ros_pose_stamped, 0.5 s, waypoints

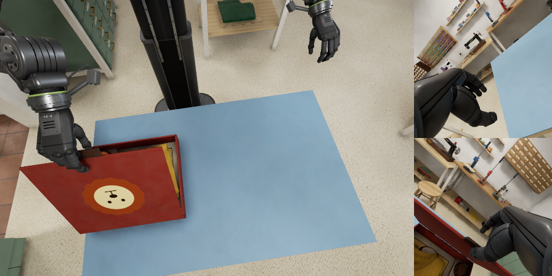R 554 -134 1122, 22 1 -98, 97 2 22, 19, tips 13 17 105, 13 61 106, 5 36 62, -8 34 56, -18 33 50. L 237 509 999, 25 6 -97, -95 -19 -26, 40, tips 12 -13 104, 18 -66 105, 3 -66 105, -10 -66 102, -23 -68 92. Base. Camera 719 117 1529, -40 1 -91, 11 99 -4
right_pose: {position: {x: 0.5545, y: -0.1340, z: 1.1217}, orientation: {x: 0.695, y: 0.710, z: 0.081, w: 0.077}}
right_gripper: {position: 0.0192}
right_thumb: {thumb_x: 0.0128, thumb_y: 0.0171, thumb_z: 0.1050}
right_index: {index_x: 0.0127, index_y: 0.0614, index_z: 0.1057}
right_middle: {middle_x: 0.0054, middle_y: 0.0364, middle_z: 0.0625}
right_ring: {ring_x: -0.0083, ring_y: 0.0337, ring_z: 0.0557}
right_little: {little_x: -0.0183, little_y: 0.0327, little_z: 0.0504}
left_pose: {position: {x: 0.2374, y: 0.5090, z: 0.9993}, orientation: {x: -0.769, y: 0.626, z: -0.079, w: 0.102}}
left_gripper: {position: 0.0402}
left_thumb: {thumb_x: 0.0125, thumb_y: -0.0130, thumb_z: 0.1045}
left_index: {index_x: 0.0176, index_y: -0.0657, index_z: 0.1052}
left_middle: {middle_x: 0.0033, middle_y: -0.0660, middle_z: 0.1054}
left_ring: {ring_x: -0.0104, ring_y: -0.0659, ring_z: 0.1021}
left_little: {little_x: -0.0233, little_y: -0.0676, little_z: 0.0919}
base: {forward: 0.0000, left: 0.0000, turn_left: 0.000}

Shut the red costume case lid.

right_pose: {position: {x: 0.5194, y: -0.1352, z: 1.1003}, orientation: {x: 0.695, y: 0.710, z: 0.081, w: 0.077}}
right_gripper: {position: 0.0222}
right_thumb: {thumb_x: 0.0129, thumb_y: 0.0152, thumb_z: 0.1051}
right_index: {index_x: 0.0127, index_y: 0.0636, index_z: 0.1057}
right_middle: {middle_x: 0.0053, middle_y: 0.0365, middle_z: 0.0623}
right_ring: {ring_x: -0.0083, ring_y: 0.0337, ring_z: 0.0558}
right_little: {little_x: -0.0179, little_y: 0.0327, little_z: 0.0508}
left_pose: {position: {x: 0.2371, y: 0.5088, z: 0.9995}, orientation: {x: -0.769, y: 0.626, z: -0.079, w: 0.102}}
left_gripper: {position: 0.0401}
left_thumb: {thumb_x: 0.0123, thumb_y: -0.0123, thumb_z: 0.1046}
left_index: {index_x: 0.0176, index_y: -0.0660, index_z: 0.1054}
left_middle: {middle_x: 0.0029, middle_y: -0.0666, middle_z: 0.1051}
left_ring: {ring_x: -0.0108, ring_y: -0.0660, ring_z: 0.1025}
left_little: {little_x: -0.0234, little_y: -0.0676, little_z: 0.0924}
base: {forward: -0.0005, left: 0.0000, turn_left: 0.000}
